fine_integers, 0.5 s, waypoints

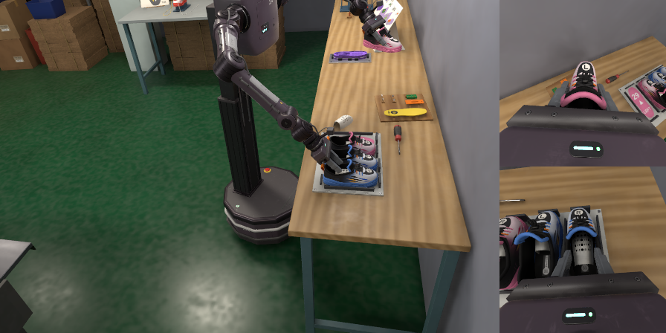R 620 -379 88, 63 20 -75, 30 -95 0, 44. L 596 285 339, 74 -20 -64, -26 -97 0, 53. Base. Camera 1051 -1564 1061, -47 65 -60, 85 51 -12
61969,-37851,8752,-28082,-4337,-10693,4366,59645,28501,33931,27290,-3529,12682,5307,0,0,0

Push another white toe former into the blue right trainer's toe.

61076,-38159,9613,-28799,-4576,-8958,566,59613,28503,33978,27285,-3524,12677,4137,1,-6,2
